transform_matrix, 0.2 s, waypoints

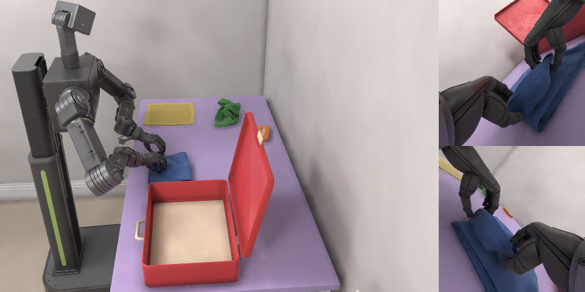R 358 -103 37, 41 19 -89, 81 37 45, 22, tips 12 22 104, 18 56 105, 3 57 105, -11 57 102, -23 59 92. L 359 9 37, 41 -19 -89, -82 36 -45, 21, tips 13 -22 105, 18 -56 105, 3 -56 105, -11 -57 102, -23 -58 92. Base. Camera 383 -1742 1097, 12 85 -51, 99 -14 0
right matrix: -0.413 0.814 0.410 0.358 0.911 0.368 0.186 -0.103 0.000 0.450 -0.893 0.037; gripper: 0.022; thumb: 0.012 0.022 0.104; index: 0.018 0.056 0.105; middle: 0.003 0.057 0.105; ring: -0.011 0.057 0.102; little: -0.023 0.059 0.092
left matrix: -0.408 -0.816 0.409 0.359 -0.913 0.362 -0.187 0.009 0.004 -0.450 -0.893 0.037; gripper: 0.021; thumb: 0.013 -0.022 0.105; index: 0.018 -0.056 0.105; middle: 0.003 -0.056 0.105; ring: -0.011 -0.057 0.102; little: -0.023 -0.058 0.092
base: 0.000 0.000 0.000

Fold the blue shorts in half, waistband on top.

right matrix: -0.404 0.842 0.357 0.351 0.915 0.372 0.158 -0.104 0.001 0.391 -0.921 0.037; gripper: 0.031; thumb: 0.013 0.017 0.104; index: 0.018 0.060 0.105; middle: 0.003 0.062 0.105; ring: -0.011 0.061 0.102; little: -0.023 0.063 0.092
left matrix: -0.408 -0.843 0.351 0.350 -0.913 0.374 -0.164 0.010 0.007 -0.388 -0.922 0.038; gripper: 0.029; thumb: 0.012 -0.019 0.105; index: 0.018 -0.060 0.105; middle: 0.003 -0.060 0.105; ring: -0.011 -0.061 0.102; little: -0.023 -0.062 0.092
